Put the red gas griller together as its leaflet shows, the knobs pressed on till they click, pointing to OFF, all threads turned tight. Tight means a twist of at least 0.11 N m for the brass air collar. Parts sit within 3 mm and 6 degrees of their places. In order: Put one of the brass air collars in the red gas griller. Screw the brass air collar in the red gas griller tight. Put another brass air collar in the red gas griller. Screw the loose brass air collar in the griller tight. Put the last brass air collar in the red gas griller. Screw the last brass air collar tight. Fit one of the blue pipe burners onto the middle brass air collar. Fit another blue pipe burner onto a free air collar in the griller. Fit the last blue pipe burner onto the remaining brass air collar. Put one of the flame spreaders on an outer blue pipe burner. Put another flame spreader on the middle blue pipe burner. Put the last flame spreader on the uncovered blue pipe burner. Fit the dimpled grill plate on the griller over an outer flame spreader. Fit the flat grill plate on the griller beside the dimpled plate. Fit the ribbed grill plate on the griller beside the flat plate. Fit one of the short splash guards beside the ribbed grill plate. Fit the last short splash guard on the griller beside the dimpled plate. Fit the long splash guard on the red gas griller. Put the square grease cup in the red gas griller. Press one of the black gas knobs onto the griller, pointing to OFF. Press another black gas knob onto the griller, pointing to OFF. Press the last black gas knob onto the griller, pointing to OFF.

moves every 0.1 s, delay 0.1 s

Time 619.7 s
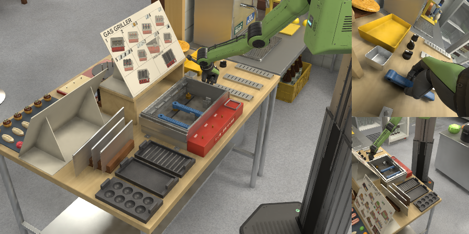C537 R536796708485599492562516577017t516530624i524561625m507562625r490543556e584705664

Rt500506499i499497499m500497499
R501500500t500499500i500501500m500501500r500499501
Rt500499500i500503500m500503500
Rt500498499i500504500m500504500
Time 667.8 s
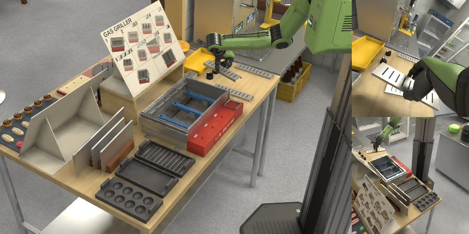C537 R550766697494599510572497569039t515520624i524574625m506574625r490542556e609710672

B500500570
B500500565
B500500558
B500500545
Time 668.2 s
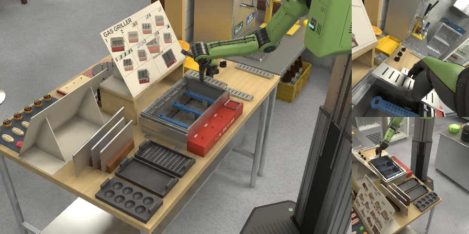C537 R530766676492599509557497582039t515520624i524574625m506574625r490542556e593710663

R501500500 B500500528
B500500511
R501500501t501523494m500490497r500501499
hold
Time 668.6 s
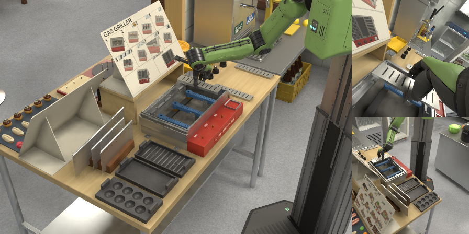C537 R524766668492599508551497586039t515520624i524574625m506574625r490542556e586710658

hold
hold
R500501499
R500507501500502502500
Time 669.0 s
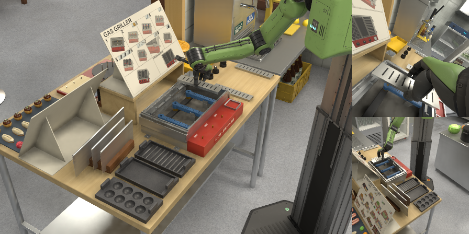C537 R524766668492599508551497586039t514520624i524574625m506574625r490543555e586710658

R500513502500504504500
R500511502500504503500
hold
hold
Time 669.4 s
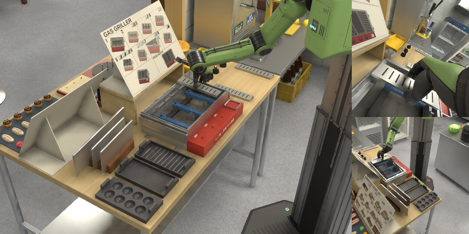C537 R524770669489599509555499584039t514520624i524574625m506574625r490543555e587711657

hold
hold
R500503499
R500507499499500500500
R502506498
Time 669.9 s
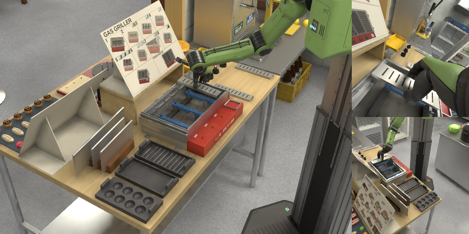C537 R524770669489599509555499583039t514520624i524574625m506574625r490543555e587711657

R503504497
R503505498
R502507499499500501500
R501507500499500500500
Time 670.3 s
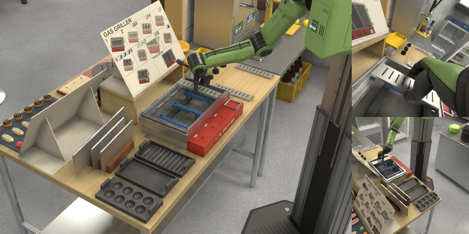C537 R525773668488599508555500583039t514521624i524574626m506574625r490543555e587711656

R501506500499500498500
R500505500499501497500
R500504500
R500504500499500498500
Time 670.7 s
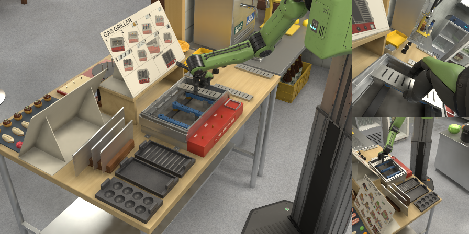C537 R524776669490599506555500583039t515520624i524574626m506574625r490543555e586711655

R500504500499500498500
hold
hold
hold
